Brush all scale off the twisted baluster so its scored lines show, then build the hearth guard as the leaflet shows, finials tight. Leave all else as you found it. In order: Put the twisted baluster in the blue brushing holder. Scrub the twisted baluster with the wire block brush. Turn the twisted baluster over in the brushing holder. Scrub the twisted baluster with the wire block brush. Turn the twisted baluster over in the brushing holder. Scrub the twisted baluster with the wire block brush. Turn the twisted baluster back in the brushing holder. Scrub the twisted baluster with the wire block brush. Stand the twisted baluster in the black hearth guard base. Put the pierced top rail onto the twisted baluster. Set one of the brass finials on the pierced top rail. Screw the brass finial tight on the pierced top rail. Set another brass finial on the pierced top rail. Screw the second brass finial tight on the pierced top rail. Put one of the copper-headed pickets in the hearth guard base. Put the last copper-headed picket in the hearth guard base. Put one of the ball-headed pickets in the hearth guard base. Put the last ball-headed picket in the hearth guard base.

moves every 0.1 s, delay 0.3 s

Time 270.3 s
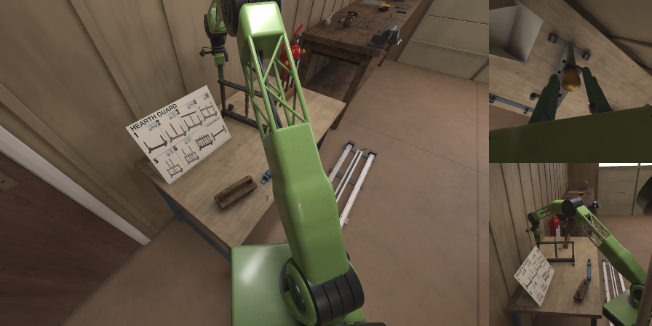C551 R473630498500600500476500597040e508528395

R500499500500460500500
R500501500500461500500
R500500500500461500500
R500500500500461500500
R500500500500463500460
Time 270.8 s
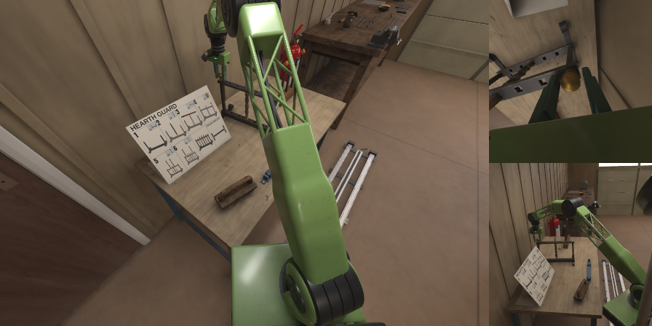C551 R473630498500600500420500560040e508528395

R500500500500477500500
hold
R500500500
hold
hold
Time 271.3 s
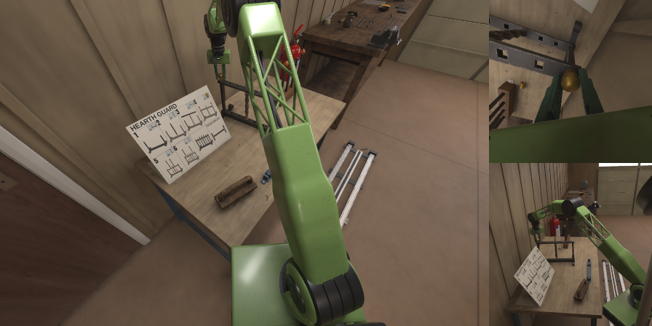C551 R473630498500600500400500499029e508528395

R500500500500503500500
R500500500500517500500
R500500500500532500500
R500500500500538500500
R500500500500539500500
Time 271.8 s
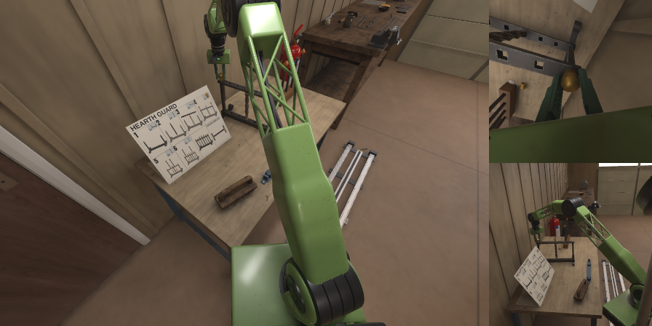C551 R473630498500600500400500504028e508528395

R500500500500540500500
R500500500500540500500
R501500500500539500500
R501500500500539500500
R501500500500540500500
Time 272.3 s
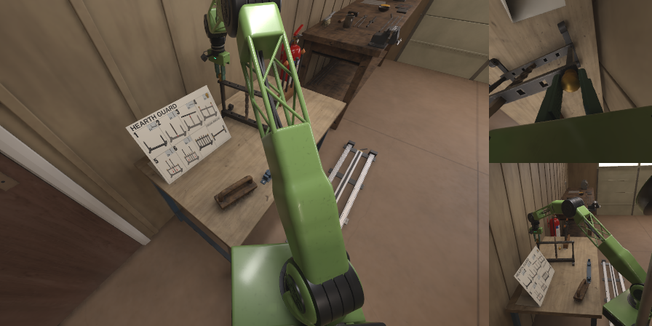C551 R473630498500600500424500564028e508528395

R500500500500540500500
R501500500500539500500
R501500499500539500500
R501500499500540500500
R501500499500540500500
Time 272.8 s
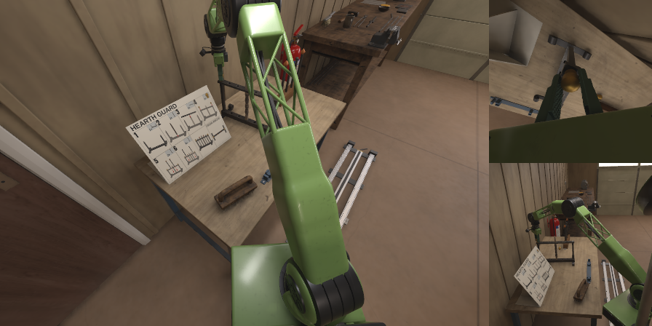C551 R473630498500600500497500600028e508528395

R501500499500539500500
R501500499500539500500
R501500499500540500500
R501500499500540500500
R501500499500539500500
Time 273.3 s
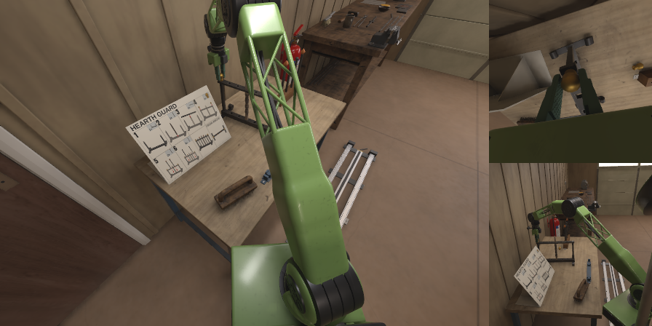C551 R473630498500600500567500574028e508528395

R501500499500539500500
R500500499500540500500
R500500499500541500500
R500500499500541500500
R500500500500540500500
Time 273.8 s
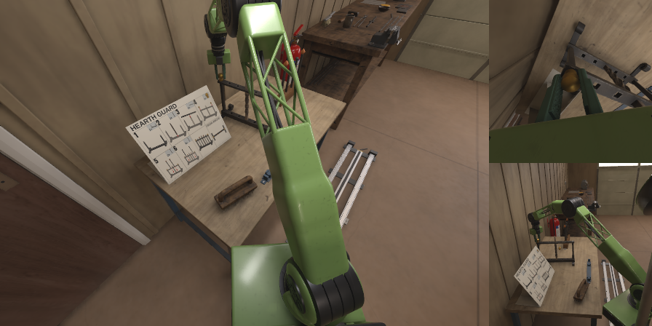C551 R473630498500600500599500515028e508528395

R500500500500541500500
R500500500500541500500
R500500500500541501500
R501500500500541500500
R501500500500541500500
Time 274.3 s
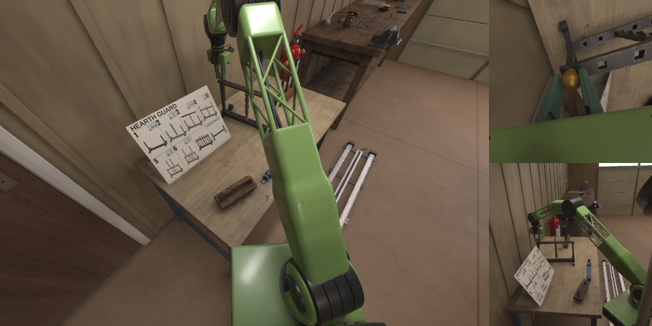C551 R473630498500600500577500436029e508528395

R501500500500541500500
R501500500500540500500
R500500499500541500500
R500500499500541500500
R500500500500541500500
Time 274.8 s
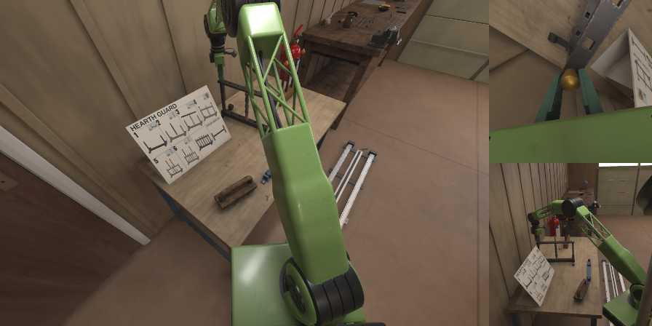C551 R473630498500600500511500401028e508528395

R500500500500540500500
R500501499500541500500
R500501500500541500500
R500501500500536500500
R500500500500520500500
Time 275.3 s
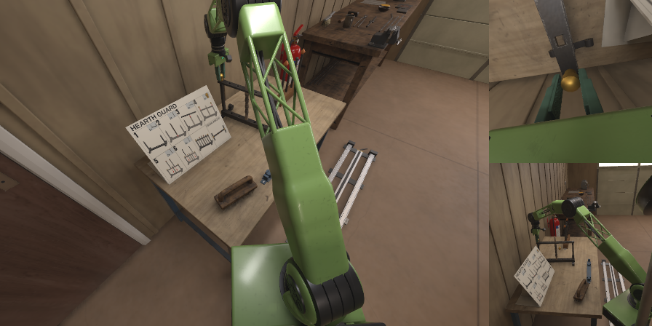C551 R473630498500600500440500420028e508528395

R500501500500507500500
hold
hold
R500500500500501500514
hold
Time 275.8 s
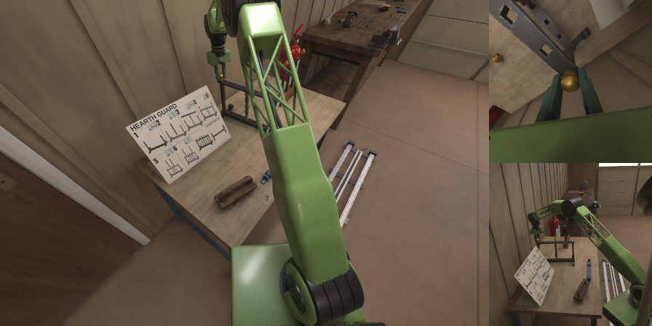C551 R473630498500600500413500451028e508528395

hold
hold
hold
hold
R500482500
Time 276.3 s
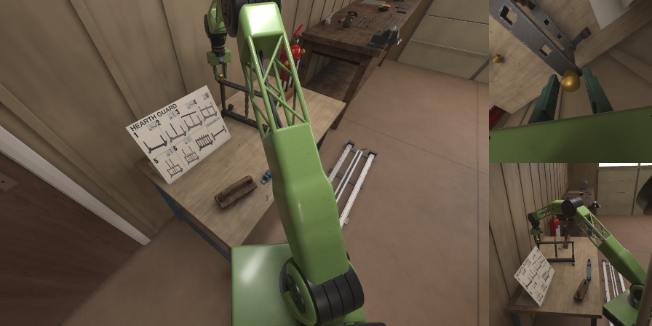C551 R473630498500600500413500451042e508528395

R501464500500497500497
R506460502501485499500
R513473507502474498500
R527498512502470498500
R541521516502469498500
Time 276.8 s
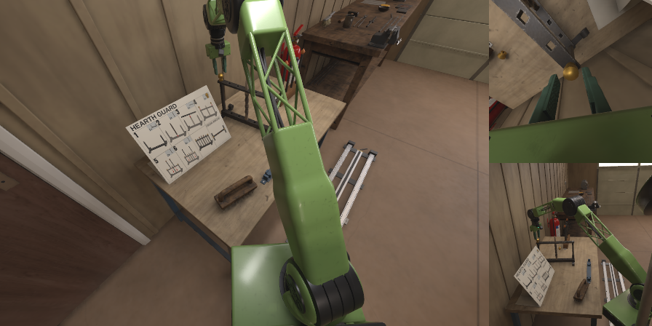C551 R474622498500600500414500450040e509526393

R545534520501468498500
R545534519501468497500
R545533518502469497500
R545533519502469497500
R546533519501469496500
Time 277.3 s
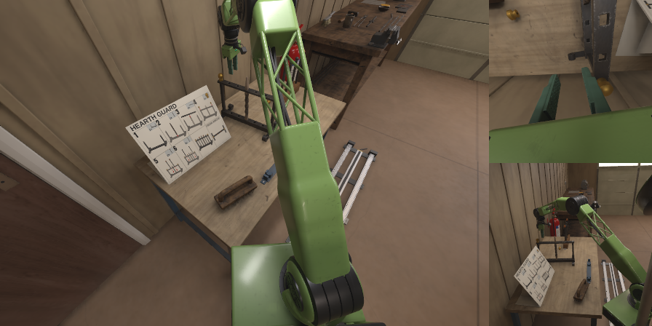C551 R493625506503600504460505409039e517526396

R545534519501469496500
R545533519501469496500
R546532518501469495500
R545534519500469495500
R544534518500469495500
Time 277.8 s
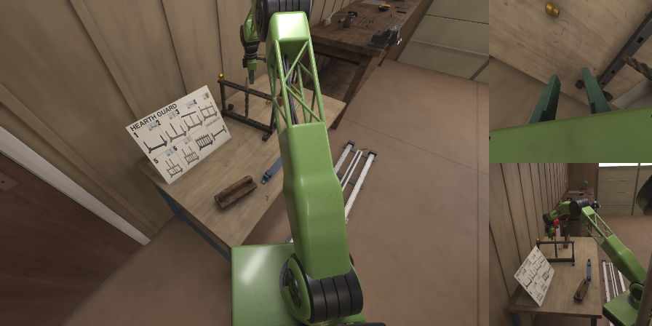C551 R518644517505599509519508402039e529535405

R540536517500469495500
R533538514500470495500
R520542509500476495500
R507542505501483497500
R500525502501491498500
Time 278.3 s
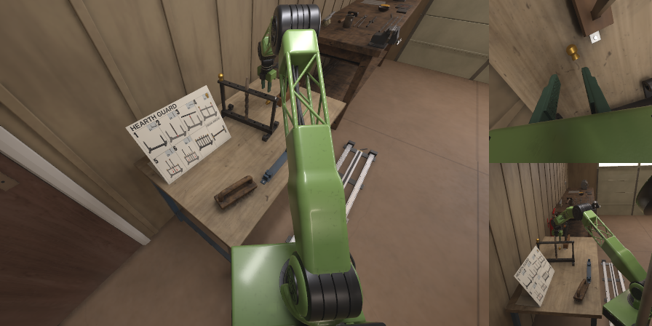C551 R540661526508599512567504426039e542548415

R500507500
hold
hold
R502511503
R504521505
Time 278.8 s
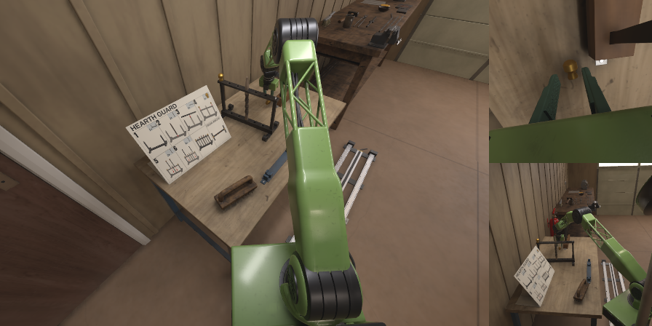C551 R545677529509598515585500447039e544556420

R504526506
R502520504
R501513502
R501507500
R501501500
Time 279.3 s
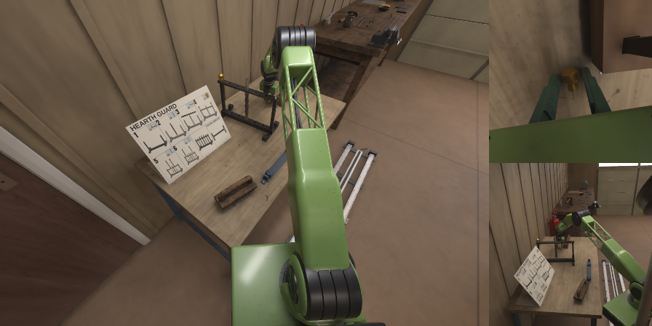C551 R546686530509598515585500447039e545562422

hold
R500500500500500500461
R500500500
hold
hold
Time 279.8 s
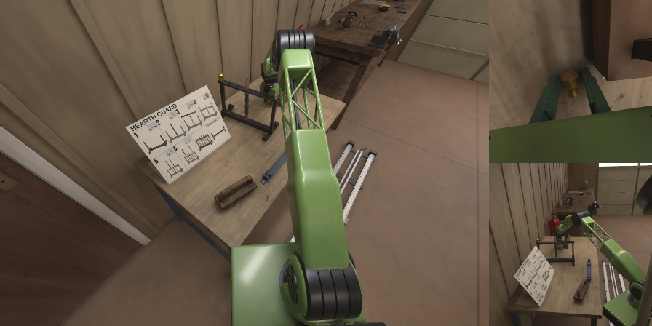C551 R547688531509598515585500447039e545565424

hold
hold
R499485486
R499470471
R500464457
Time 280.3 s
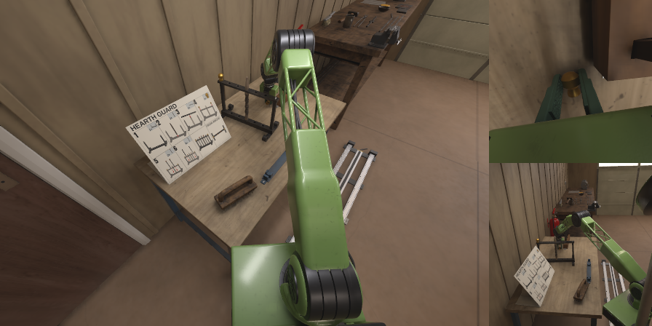C551 R547688531509598515585500447028e545565424

R500472451499499501500
R499472456498492505500
R497471465498486510500
R497474471498483512500
R496474477499482513500
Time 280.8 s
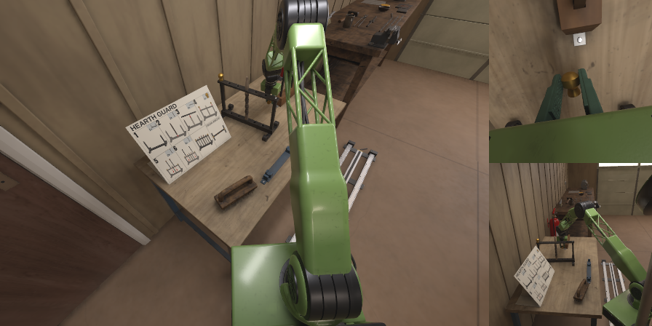C551 R546674511507598516586501450028e545543412

R495475481500481513500
R496476482501481513500
R495473482502481514500
R495471481503481515500
R495471480504480515500
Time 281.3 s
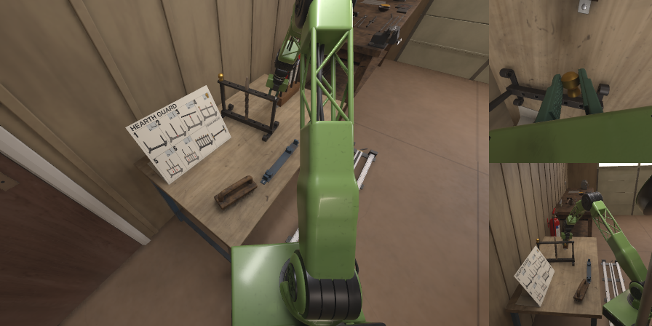C551 R544660497481597513596521481028e553526400

R495469479506479516500
R495466477508478518500
R496463475510478519500
R496461475512478521500
R495459474514478522500
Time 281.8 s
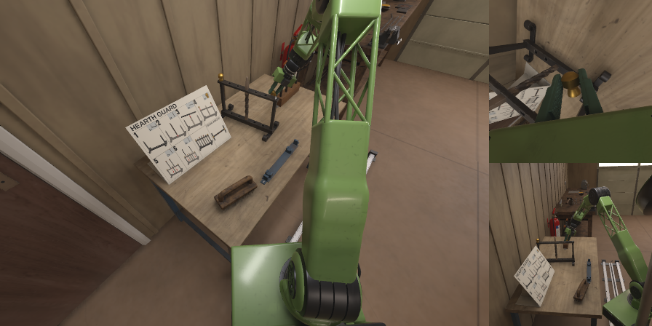C551 R542646487455589509589544515028e563517392

R495456472517478523500
R496452469519479525500
R497451468521481527500
R497451469523482528500
R498462473525485528500
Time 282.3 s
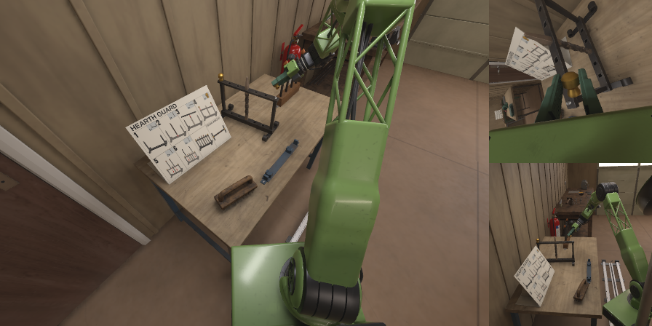C551 R539621470420560502547561564028e572509384

R499478478525488528500
R500501486525491528500
R500520493526493528500
R501533498522496525500
R501538499517498520500
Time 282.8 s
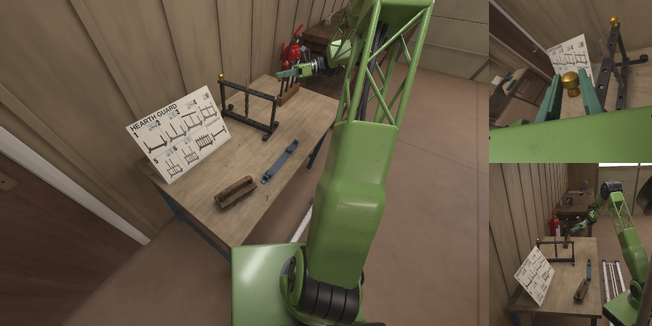C551 R537602455401515494499535594028e580508381

R501527499511500512500
R501512501504500505500
hold
R500500500500500500500
R500500500
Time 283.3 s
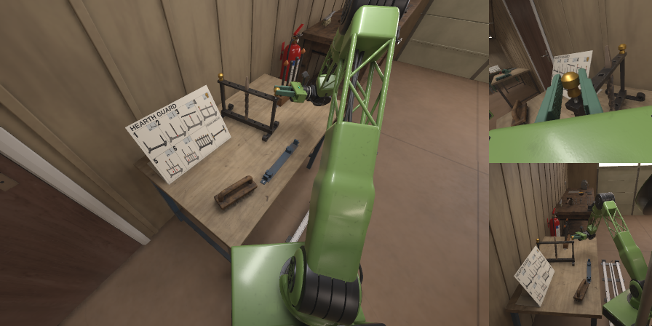C551 R538617454402484489488502599028e585531399

R499502500
R499505500
R500505500
R500504500
R500504500
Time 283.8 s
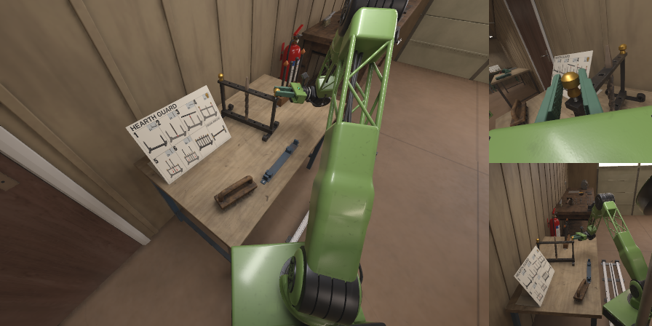C551 R538619454402483488488501599028e585532401

R500504500
R500502500501500500500
hold
hold
R500500500500500500500
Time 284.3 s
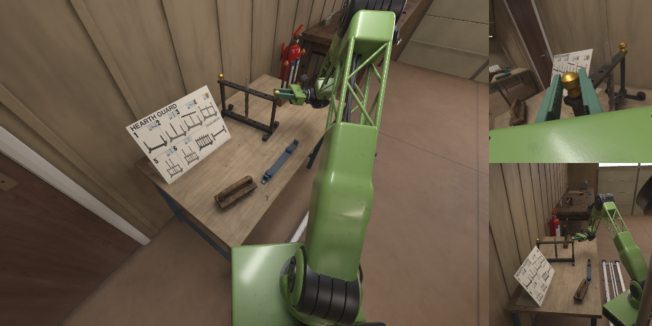C551 R538620454402483488488500599028e585533402

hold
hold
hold
R500500500500500500516
hold
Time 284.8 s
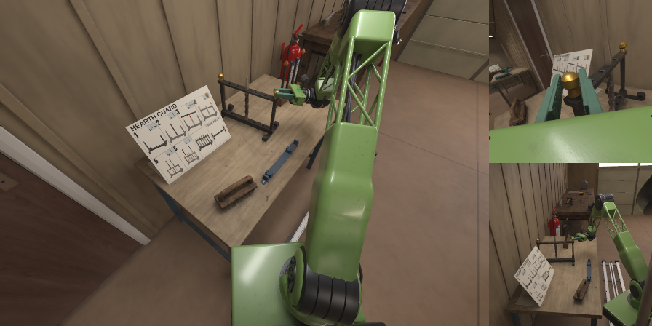C551 R538620454402483488488500599028e585533402

hold
hold
hold
hold
hold
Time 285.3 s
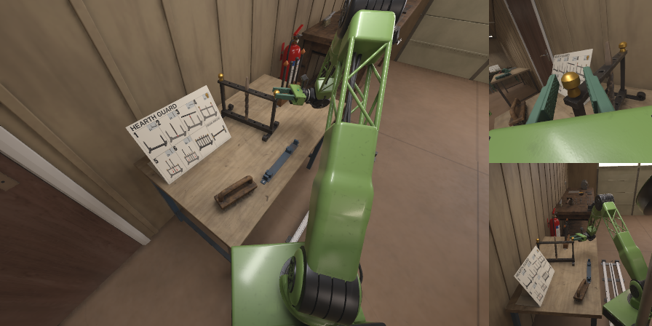C551 R538620454402483488488500599044e585533402

hold
R500500501
hold
hold
hold
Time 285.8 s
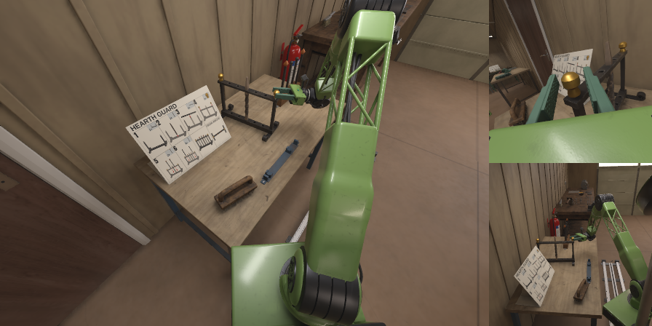C551 R538620454402483488488500599044e585533402

R499504499504500488500
R498508499507500476500
R498506498509500472500
R498509501508499472500
R500507500508499472500
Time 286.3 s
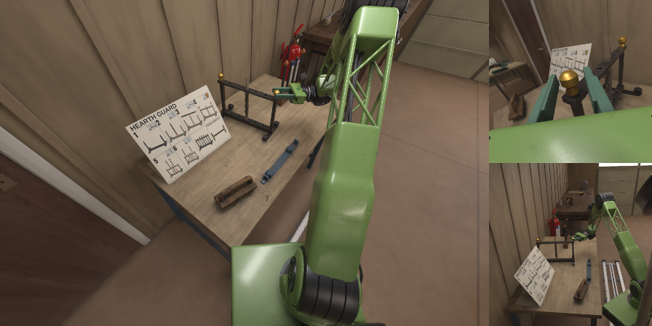C551 R537622454401495488488498599044e585531400

R501506501508499472500
R502505500508498472500
R503506501508497471500
R504505500507497471500
R504504501507497472500
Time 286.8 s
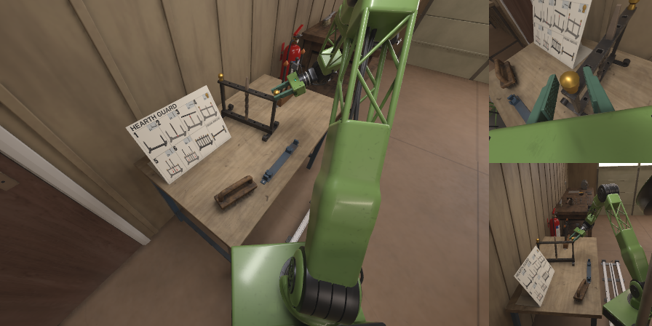C551 R537626454413547489483490598044e578512386

R504503501507496472500
R505503500506496471500
R506502500505496471500
R506501500505496472500
R506501500504496473500
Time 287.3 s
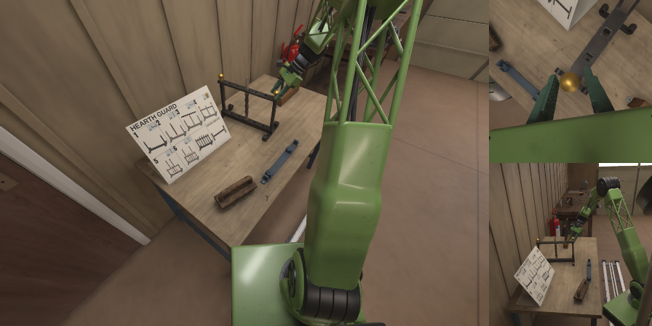C551 R540628454450586494470490595044e564499373

R506500500503496474500
R504500501502497482500
R501500500501498492500
hold
hold
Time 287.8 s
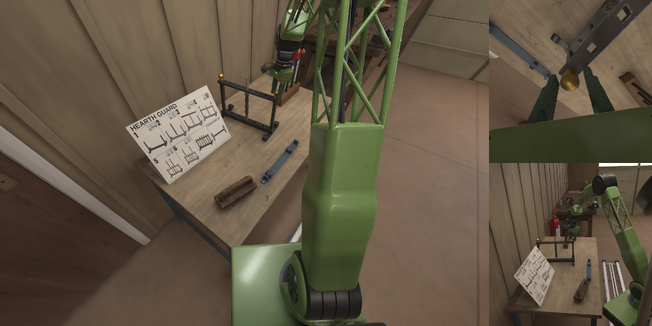C551 R543628455497600500460499592044e549493365

hold
hold
R500501499
R501501499500500500460
R501500499500500500460
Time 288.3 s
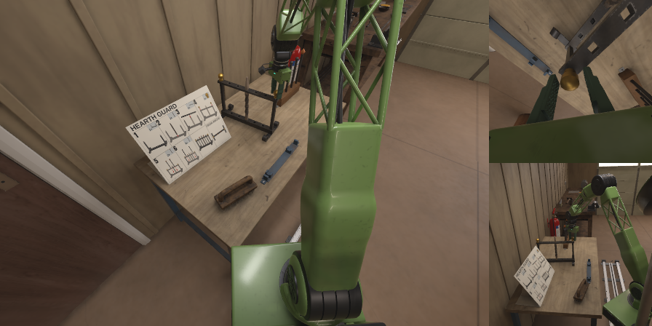C551 R543628455500600500459500591044e547492365

R500500499500500500460
R499500500500500500464
R500500499
hold
R500500499500503500500
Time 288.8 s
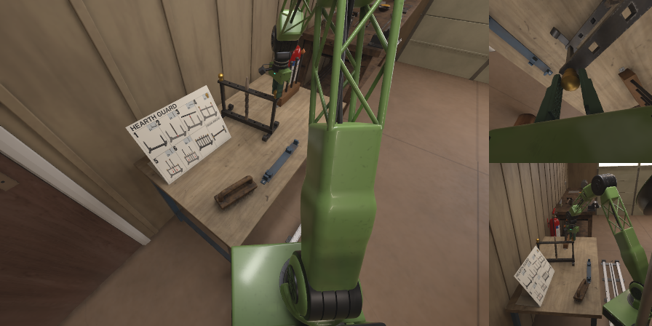C551 R543628454500600500459500591028e547492365

R500500499500517500500
R500500499500532501500
R500500499500538501500
R500500499500540500500
R500500499500540500500
